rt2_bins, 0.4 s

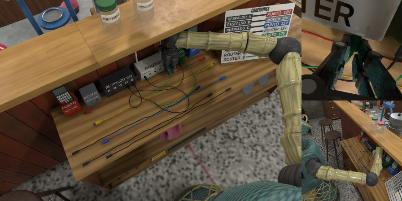R 812 -285 46, -1 1 -100, -11 -99 0, 14. Base. Camera 293 189 958, 40 -26 -88, -59 -81 -3

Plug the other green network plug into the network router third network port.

0 138 127 128 128 128 128 255 128 128 128
